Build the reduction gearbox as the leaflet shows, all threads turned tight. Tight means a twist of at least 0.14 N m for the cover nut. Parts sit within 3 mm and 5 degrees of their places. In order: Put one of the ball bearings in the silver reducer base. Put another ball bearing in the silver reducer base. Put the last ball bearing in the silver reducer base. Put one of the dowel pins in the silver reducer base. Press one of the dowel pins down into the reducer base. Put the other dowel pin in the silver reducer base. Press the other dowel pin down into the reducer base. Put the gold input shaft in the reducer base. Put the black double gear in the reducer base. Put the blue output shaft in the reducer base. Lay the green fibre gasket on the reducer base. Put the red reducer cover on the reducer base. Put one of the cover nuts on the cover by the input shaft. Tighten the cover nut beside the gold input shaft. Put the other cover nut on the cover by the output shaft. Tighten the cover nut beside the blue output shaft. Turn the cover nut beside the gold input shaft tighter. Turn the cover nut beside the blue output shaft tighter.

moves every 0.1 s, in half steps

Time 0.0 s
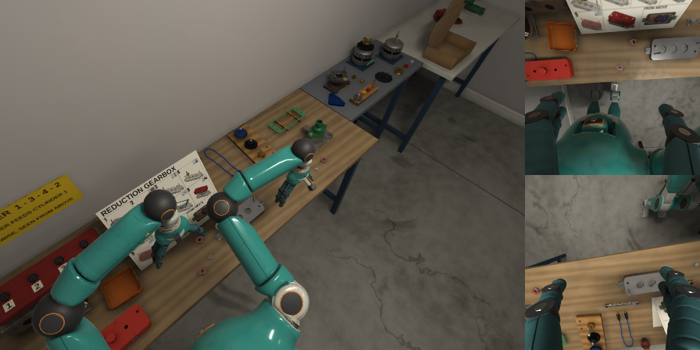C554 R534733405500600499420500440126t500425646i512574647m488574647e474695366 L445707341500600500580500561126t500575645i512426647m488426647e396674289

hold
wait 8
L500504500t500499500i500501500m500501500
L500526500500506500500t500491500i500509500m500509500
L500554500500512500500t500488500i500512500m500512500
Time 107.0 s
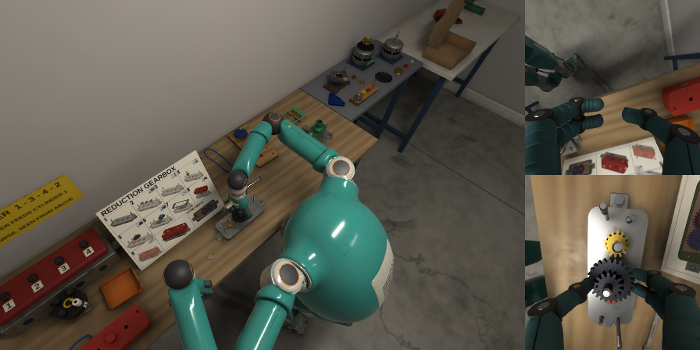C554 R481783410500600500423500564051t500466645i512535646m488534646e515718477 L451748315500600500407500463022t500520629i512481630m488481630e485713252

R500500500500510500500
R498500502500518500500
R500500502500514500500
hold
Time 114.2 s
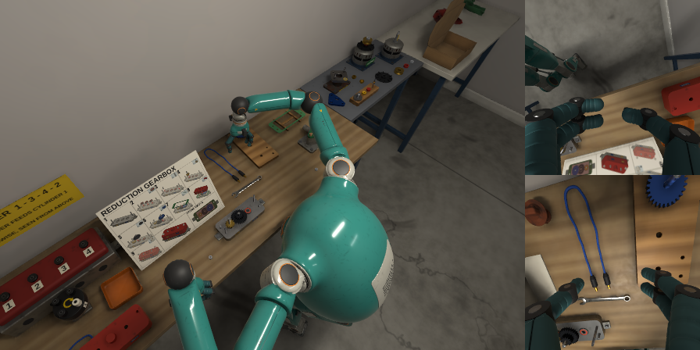C554 R479766490496600497586504551080t500451646i512548647m488548647e555711501 L451748315500600500407500463022t500520629i512481630m488481630e485713252

R498502602502576496500e502498500
R496504610502576496500e492500498
R496506616502572496500e482506496
R496512618500564496500e470514495
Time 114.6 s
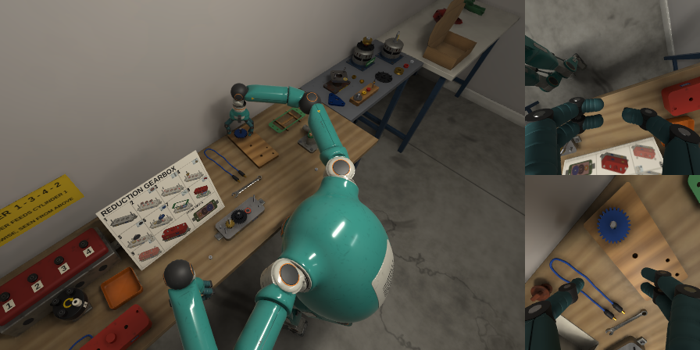C554 R479767514499600500600501499080t500451646i512548647m488548647e553711500 L451749315500600500407500463022t500520629i512481630m488481630e485713252

R498516614500556496500e462516491
R498520592500542498500
R499532562502526498500
R499534530502512500500
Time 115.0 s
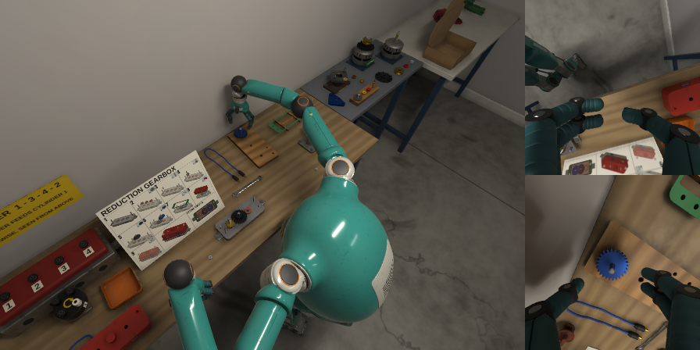C554 R479772531501600499596499472080t500451646i512548647m488548647e546715499 L451748315500600500407500463022t500520629i512481630m488481630e485713252

R498530510
R500518500
hold
hold
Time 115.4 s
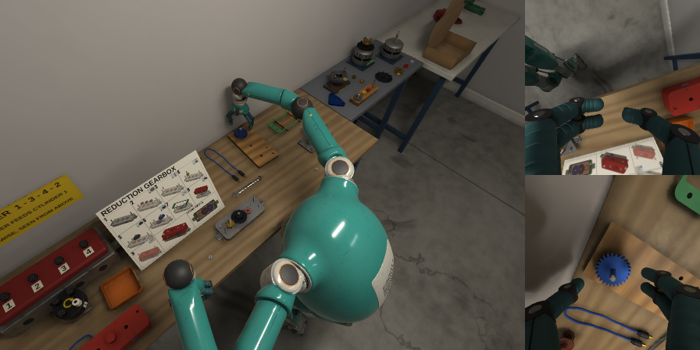C554 R479775531500600500596500471080t500451646i512548647m488548647e546717499 L451748315500600500407500463022t500520629i512481630m488481630e485713252

hold
R498516500
R498532498
R500538498
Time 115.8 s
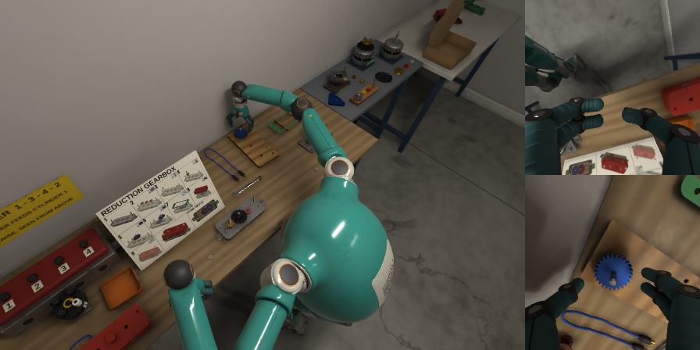C554 R478780531500600500596500471080t500451646i512548647m488548647e546719499 L451748315500600500407500463022t500520629i512481630m488481630e485713252

R500530498
R500526500
R500524500
R500524500
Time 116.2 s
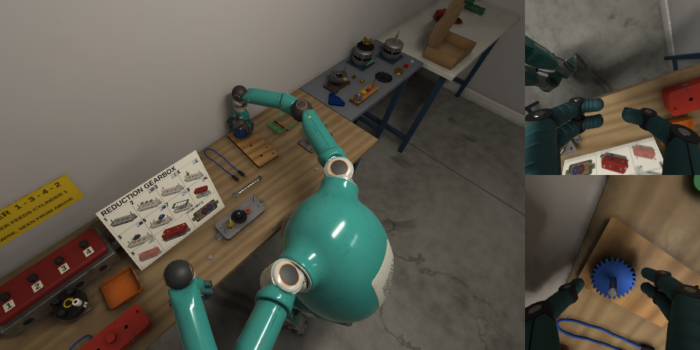C554 R478785531500600500596500472080t500451646i512548647m488548647e546721500 L451748315500600500407500463022t500520629i512481630m488481630e485713252

R500524500
R500516500
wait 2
Rt500505500i500496500m500496500
Rt500506500i500495500
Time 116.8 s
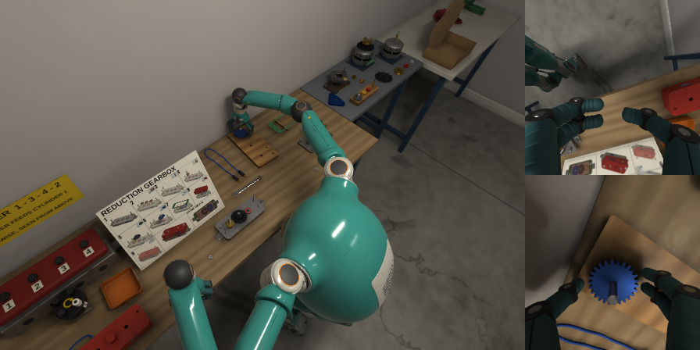C554 R478788531500600500596500472079t500452646i512547647m488547647e546723500 L451748315500600500407500463022t500520629i512481630m488481630e485713252

Ri500495500m500495500
Ri500495500m500495500
Rt500504500i500495500m500495500
Rt500504500i500495500m500495500
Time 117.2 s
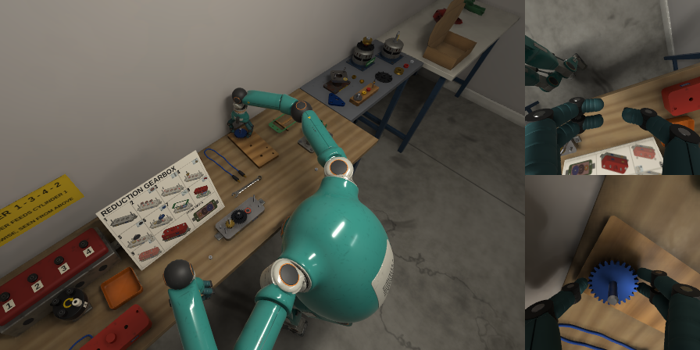C554 R478788531500600500596500472068t500457646i512542647m488542647e546723500 L451748315500600500407500463022t500520629i512481630m488481630e485713252

Rt500505500i500495500m500495500
Ri500497500m500497500
Rt500515498i500489499m500489499
Rt500526494i500481497m500481497
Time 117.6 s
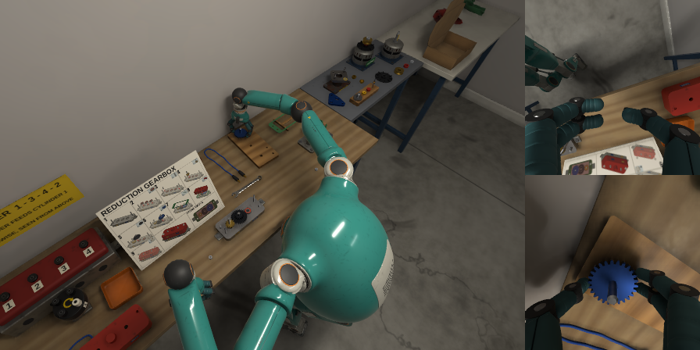C554 R478788531500600500596500472063t500460646i512540647m488540647e546723500 L451748315500600500407500463022t500520629i512481630m488481630e485713252

Rt500528493i500478496m500479496
Rt500529492i500476495m500477495
Rm500476495
hold
Rm500477495
R500496500
R500484500
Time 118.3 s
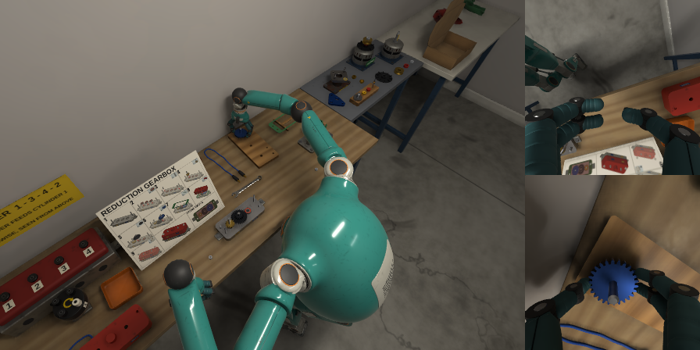C554 R479788531501600500596499472060t500461645i512539647m488539647e546723500 L451748315500600500407500463022t500520629i512481630m488481630e485713252

R500468500
R500456498500496500500
R502448490500490500500
R503444462502478500500
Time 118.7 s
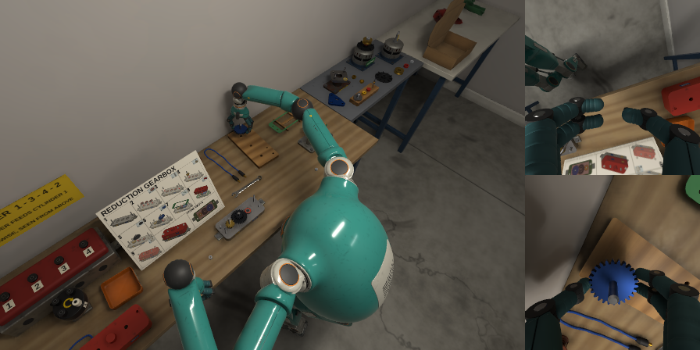C554 R479778530500600500597500476060t500461645i512539647m488539647e547719500 L451748315500600500407500463022t500520629i512481630m488481630e485713252

R507444432502466500500
R512456408500452500500
R514468396500442500500
R514476390500432500500e528480503
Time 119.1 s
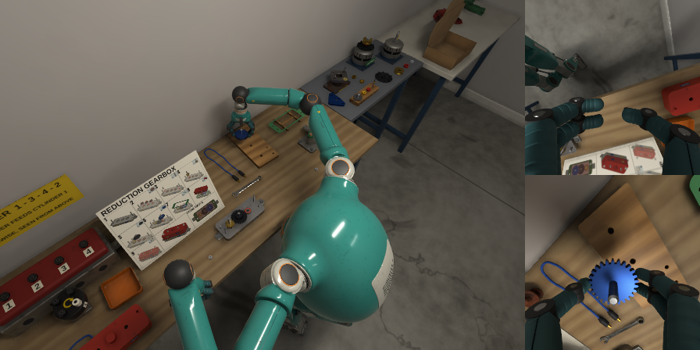C554 R481770510500600501599500514060t500461645i512539647m488539647e555714501 L451748315500600500407500463022t500520629i512481630m488481630e485713252

R514482390500426500500e518478500
R512486394500422500500
R512488398500422500500
R512490400500420498500
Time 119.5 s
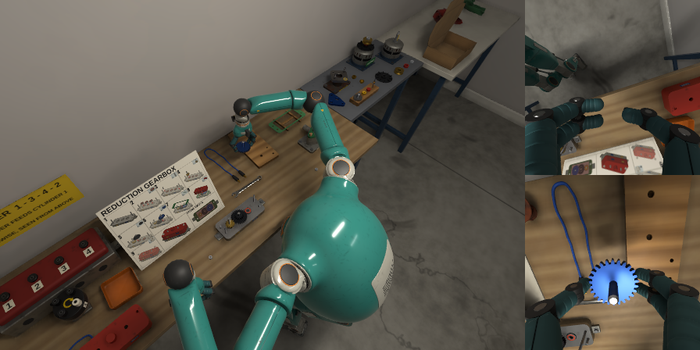C554 R483768488500600501575499566060t500461645i512539647m488539647e557710501 L451748315500600500407500463022t500520629i512481630m488481630e485713252

R510492404498422498500
R510494404498422500500
R512496406500422500500e480494492
R512496404500420500500e472492489
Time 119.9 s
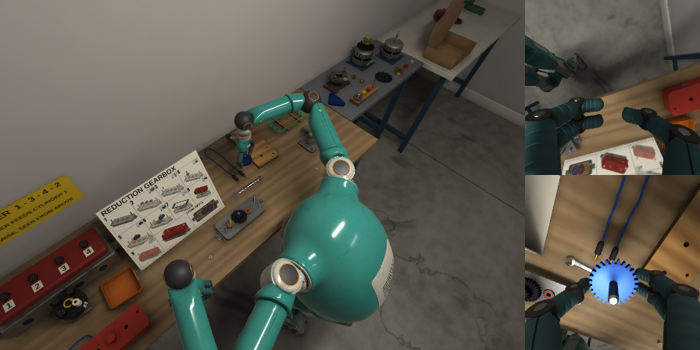C554 R486767467500600501526499597060t500461645i512539647m488539647e554710500 L451748315500600500407500463022t500520629i512481630m488481630e485713252

R512498402500420500500e466494487
R510500398500422500500e458498485
R512502396500424500500e448502479
R514504392498426500500e441498471
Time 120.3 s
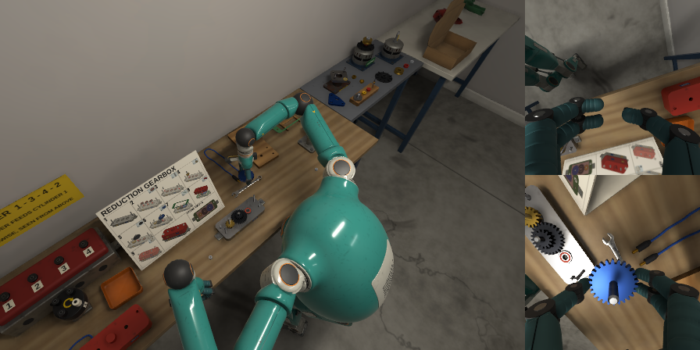C554 R488767445500600501469499595060t500461645i512539647m488539647e544709496 L451748315500600500407500463022t500520629i512481630m488481630e485713252

R514508390498430500500
R512516392500438500500
R512526398500446500500
R509538424500460500500
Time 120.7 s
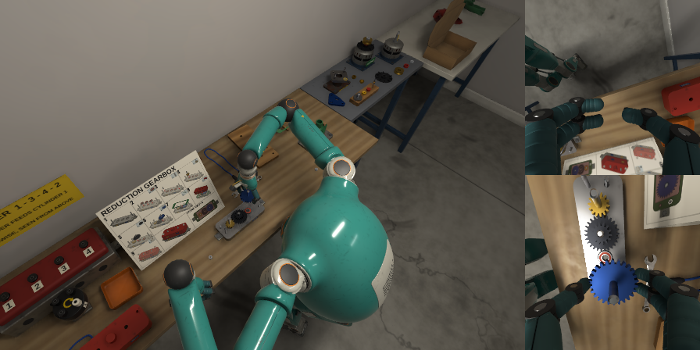C554 R490772423500600501431499572060t500461645i512539647m488539647e530710488 L451748315500600500407500463022t500520629i512481630m488481630e485713252

R505548456498474500500
R504546480
R502534496500496500500
R500518500
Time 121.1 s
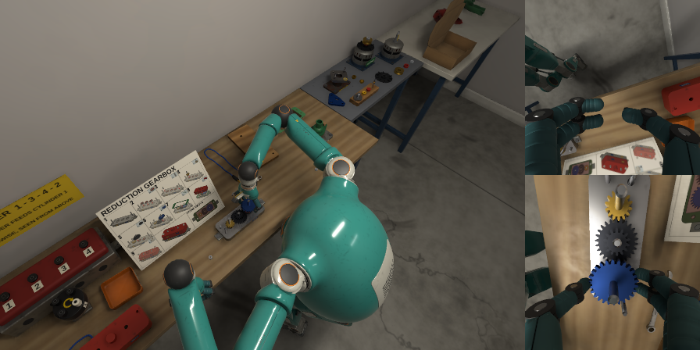C554 R491781419500600501425500566060t500461645i512539647m488539647e524716485 L451748315500600500407500463022t500520629i512481630m488481630e485713252

hold
hold
hold
R496506500500498498500
R492512500502498496500e490500490
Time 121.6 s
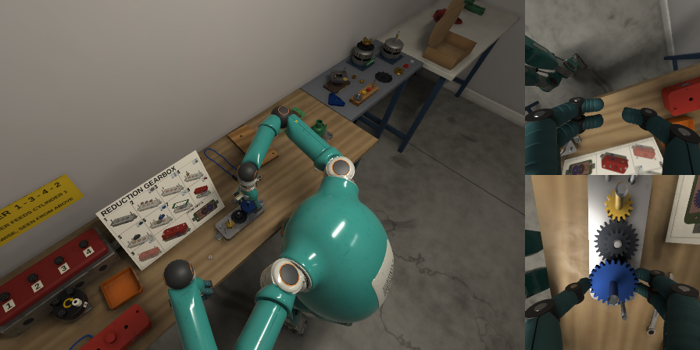C554 R491782419500600501424500565060t500461645i512539647m488539647e524717485 L451748315500600500407500463022t500520629i512481630m488481630e485713252

R494516500502498496500
R498516500
R500516500
R500514500
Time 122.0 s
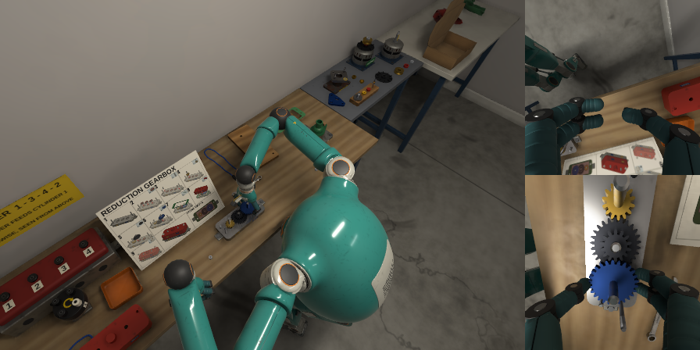C554 R490786419502600501424501565060t500461645i512539647m488539647e522718484 L451748315500600500407500463022t500520629i512481630m488481630e485713252

R500508500
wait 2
Rt500515498i500488499m500488499
Rt500501500i500499500m500500501
R500496500t500499500i500501500m500501500
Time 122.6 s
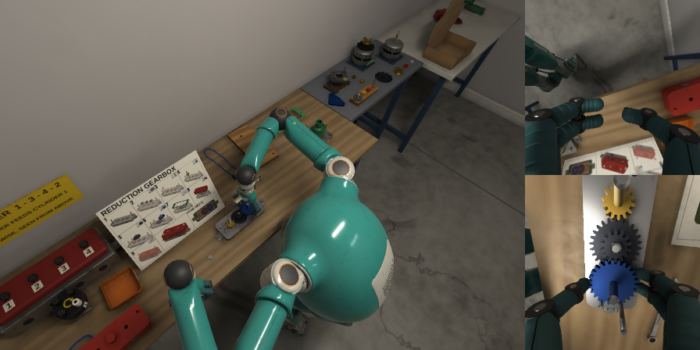C554 R490786419502600501424501565063t500460645i512540647m488540647e522719484 L451748315500600500407500463022t500520629i512481630m488481630e485713252

R500494500
R500486500t500499500i500501500m500501500
R500474500t500498500i500503500m500502500
R500462500t500493500i500507500m500506500
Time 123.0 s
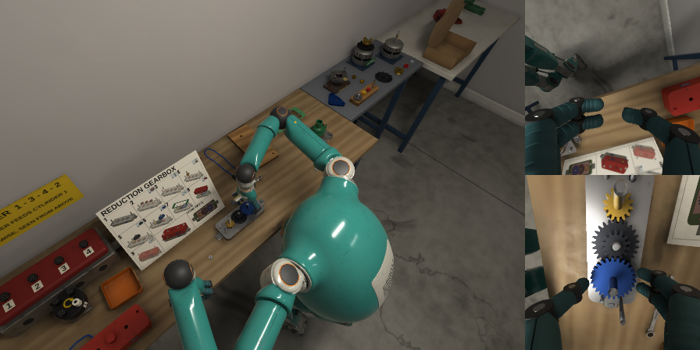C554 R490783419502600501424501565066t500459645i512542647m488541647e523717484 L451748315500600500407500463022t500520629i512481630m488481630e485713252

R502454506500502500500t500495500i500504500m500504500
R511448534500512500500t500489500i500510500m500510500
R521452566500524500500t500485500i500514500m500515500
R534468597500540500500e593476556
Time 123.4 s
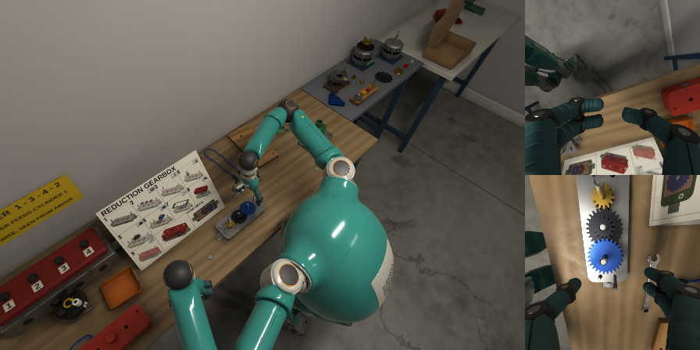C554 R493772428502600501432501574094t500444646i512555647m488555647e530712489 L451748315500600500407500463022t500520629i512481630m488481630e485713252

R540486617500552498500t500492500m500508499e613482560
R542494625502564498500
R542500625502574500500
R540500619502578500500
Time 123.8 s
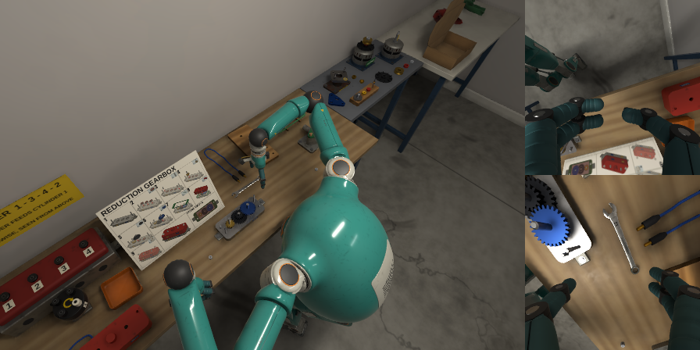C554 R502771455502600500476500597103t500439646i512559647m488560647e556710501 L451748315500600500407500463022t500520629i512481630m488481630e485713252

R538502613500580500500
R536502607500580500500
R534504603502578500500
R532504601502580498500
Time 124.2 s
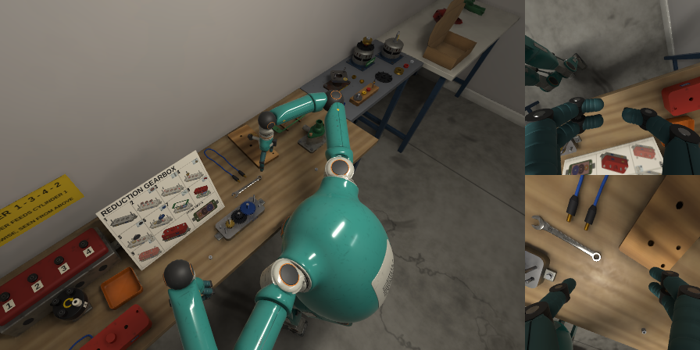C554 R510772477502600499534500594103t500439646i512559647m488560646e577711504 L451748315500600500407500463022t500520629i512481630m488481630e485713252

R532504597502580498500
R532504597502580500500
R534506597502580500500
R534506597500580500500
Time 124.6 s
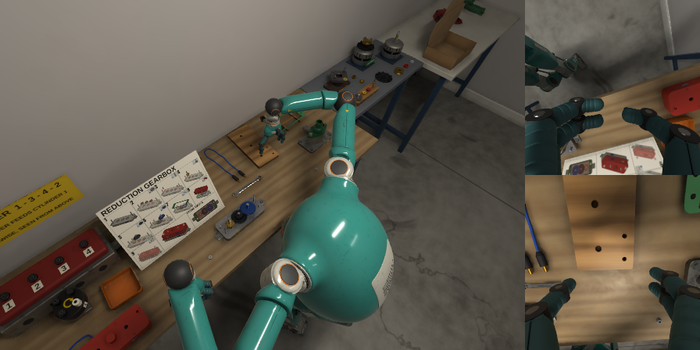C554 R518773498502600499582499558103t500439646i512559647m488560646e590711503 L451748315500600500407500463022t500520629i512481630m488481630e485713252

R532506597500578498500
R532506599502578498500
R534506601502580498500
R538508609502580500500
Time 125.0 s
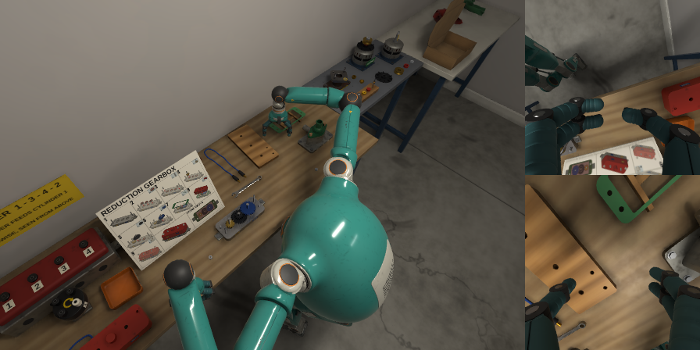C554 R525774520502600498600498502103t500439646i512559647m488560646e596712501 L451748315500600500407500463022t500520629i512481630m488481630e485713252

R538510613502578500500
R540512619500578498500e490502502
R540514623500574498500
R538514623502564500500
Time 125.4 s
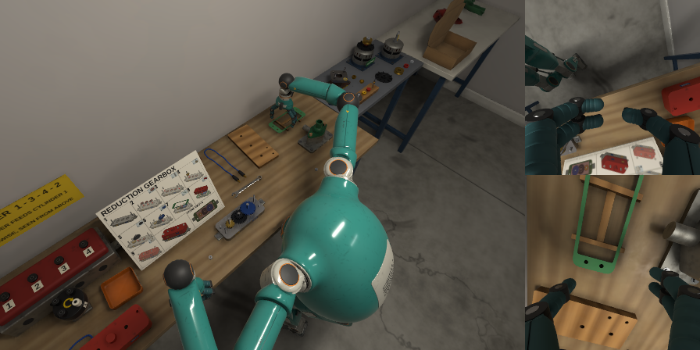C554 R534777545502600498585497448103t500439646i512559647m488560646e594713502 L451748315500600500407500463022t500520629i512481630m488481630e485713252

R540522617502554500500
R532528593502538500500
R521534566502524498500
R511534534502512498500
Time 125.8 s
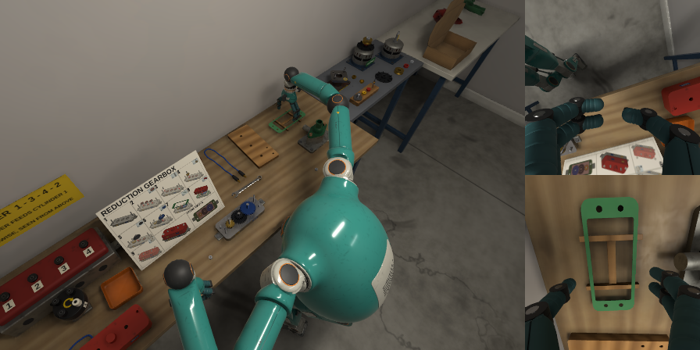C554 R540783563502600498569497428103t500439646i512559647m488560646e585717505 L451748315500600500407500463022t500520629i512481630m488481630e485713252

R502530510502504500500
R498520500
R498508500
hold
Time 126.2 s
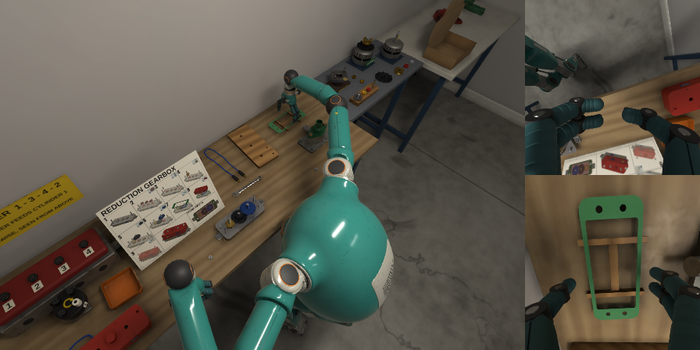C554 R540786564502600498568497427103t500439646i512559647m488560646e584719505 L451748315500600500407500463022t500520629i512481630m488481630e485713252

hold
R506514500
R510526500
R510528500
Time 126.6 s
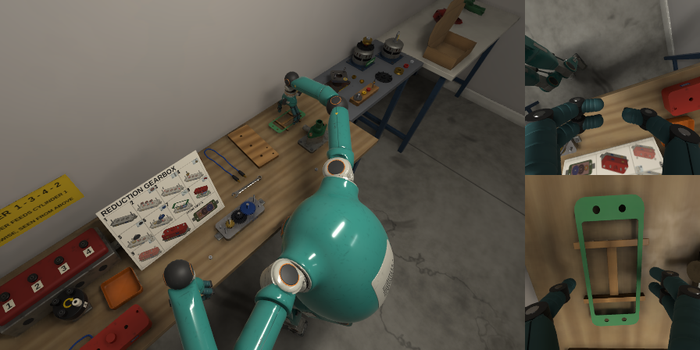C554 R542790564502600498569497427103t500439646i512559647m488560646e584720505 L451748315500600500407500463022t500520629i512481630m488481630e485713252

R504524500
R500522500
R500520500
R500512500
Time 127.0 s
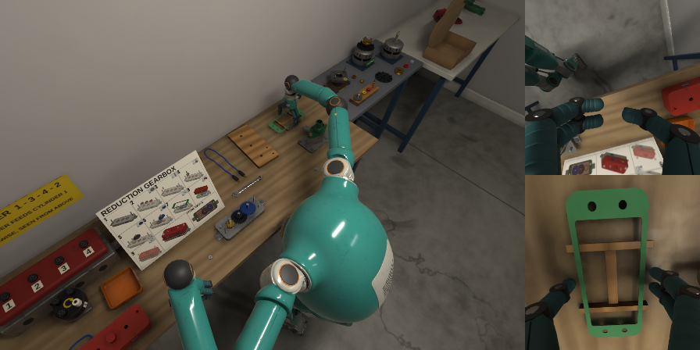C554 R542794564502600498569497427103t500439646i512559647m488560646e584721505 L451748315500600500407500463022t500520629i512481630m488481630e485713252

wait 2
Rt500506500i500496500m500495500
Rt500507500
Ri500495500m500495500
Rt500502500i500495500m500494500
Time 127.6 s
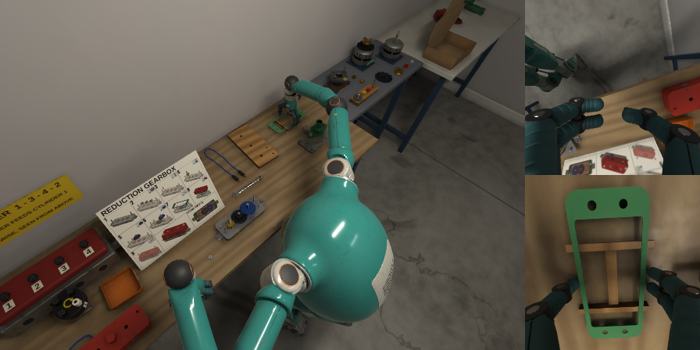C554 R542794564502600498569497427093t500445646i512556647m488555646e584721505 L451748315500600500407500463022t500520629i512481630m488481630e485713252

Ri500495500m500494500
Rt500501500i500495500m500494500
Rt500497500i500495500m500499500
Ri500499500m500501500
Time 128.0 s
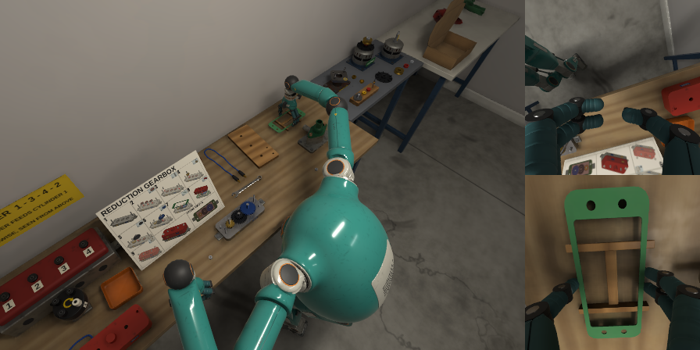C554 R542794564502600498569497427090t500444646i512551647m488551646e584721505 L451748315500600500407500463022t500520629i512481630m488481630e485713252

Rt500504500i500499500m500497500
Ri500498500
Rt500506500i500497500m500495500
Ri500496500
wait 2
R500492500
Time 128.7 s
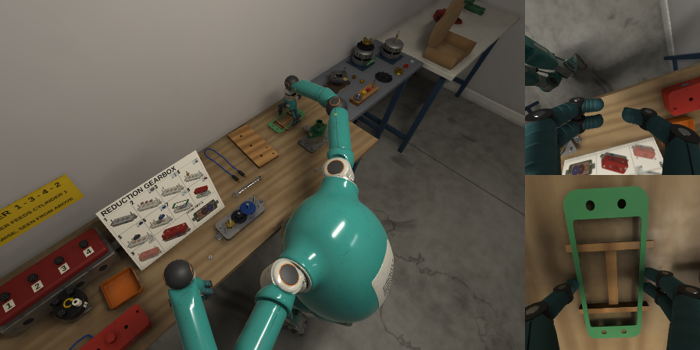C554 R542794564502600498569497427089t500444645i512550646m488550646e584721505 L451748315500600500407500463022t500520629i512481630m488481630e485713252

R500484500
R500478500
R500476500
R500474500
